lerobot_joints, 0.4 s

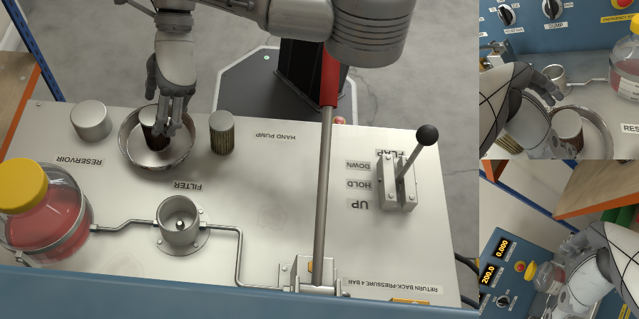R joints 38 56 -13 110 -99 43 -86, 621 -129 1077, 13 99 -6, 96 -14 -25, 104, tips 9 -10 133, 25 112 135, 7 113 135, -11 113 131. L joints 98 61 -85 114 -114 100 -30, 602 217 935, 38 -11 -92, -31 -95 -1, 69, tips 12 -8 134, 25 -93 136, 7 -93 135, -11 -44 71. Torso joints 577. Camera 805 689 1612, -33 -38 -86, -77 64 1
{"right_j1.pos": 38.0, "right_j2.pos": 56.4, "right_j3.pos": -13.2, "right_j4.pos": 110.2, "right_j5.pos": -99.1, "right_j6.pos": 42.8, "right_j7.pos": -86.3, "right_grip.pos": 100, "right_thumb_x.pos": 8.8, "right_thumb_y.pos": -9.9, "right_thumb_z.pos": 133.1, "right_index_x.pos": 24.9, "right_index_y.pos": 112.2, "right_index_z.pos": 134.9, "right_middle_x.pos": 6.5, "right_middle_y.pos": 112.7, "right_middle_z.pos": 135.4, "right_ring_x.pos": -11.4, "right_ring_y.pos": 113.1, "right_ring_z.pos": 131.4, "left_j1.pos": 97.8, "left_j2.pos": 61.1, "left_j3.pos": -84.9, "left_j4.pos": 114.1, "left_j5.pos": -114.2, "left_j6.pos": 100.4, "left_j7.pos": -29.6, "left_grip.pos": 66, "left_thumb_x.pos": 11.6, "left_thumb_y.pos": -8.1, "left_thumb_z.pos": 133.9, "left_index_x.pos": 25.3, "left_index_y.pos": -93.1, "left_index_z.pos": 135.8, "left_middle_x.pos": 6.8, "left_middle_y.pos": -93.1, "left_middle_z.pos": 135.5, "left_ring_x.pos": -11.1, "left_ring_y.pos": -43.7, "left_ring_z.pos": 71.1, "t1.pos": 576.7}

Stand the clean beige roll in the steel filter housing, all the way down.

{"right_j1.pos": 37.9, "right_j2.pos": 56.4, "right_j3.pos": -13.2, "right_j4.pos": 110.2, "right_j5.pos": -99.1, "right_j6.pos": 42.8, "right_j7.pos": -86.3, "right_grip.pos": 100, "right_thumb_x.pos": 8.8, "right_thumb_y.pos": -9.9, "right_thumb_z.pos": 133.1, "right_index_x.pos": 24.9, "right_index_y.pos": 112.2, "right_index_z.pos": 134.9, "right_middle_x.pos": 6.5, "right_middle_y.pos": 112.7, "right_middle_z.pos": 135.4, "right_ring_x.pos": -11.4, "right_ring_y.pos": 113.1, "right_ring_z.pos": 131.4, "left_j1.pos": 100.8, "left_j2.pos": 69.2, "left_j3.pos": -85.7, "left_j4.pos": 123.9, "left_j5.pos": -109.3, "left_j6.pos": 103.8, "left_j7.pos": -25.3, "left_grip.pos": 67, "left_thumb_x.pos": 11.4, "left_thumb_y.pos": -7.9, "left_thumb_z.pos": 133.9, "left_index_x.pos": 25.3, "left_index_y.pos": -93.3, "left_index_z.pos": 135.8, "left_middle_x.pos": 6.7, "left_middle_y.pos": -93.8, "left_middle_z.pos": 135.5, "left_ring_x.pos": -11.1, "left_ring_y.pos": -43.3, "left_ring_z.pos": 70.5, "t1.pos": 577.1}
